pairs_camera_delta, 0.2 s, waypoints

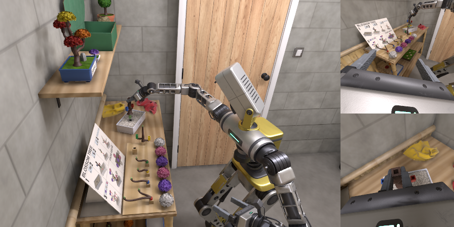R -293 -95 1717, -80 36 48, 28 -48 83, 20. L 219 361 960, -67 -23 71, 73 -2 68, 110. Base. Camera 1034, 3 -86 -51

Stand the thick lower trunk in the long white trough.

R: position x=-1 y=+8 z=+9 rotation rx=+0.0 ry=+0.4 rz=+0.3 grip=-20 | L: position x=+0 y=+0 z=+0 | base forward=+0 left=+0 turn_left=+0.0
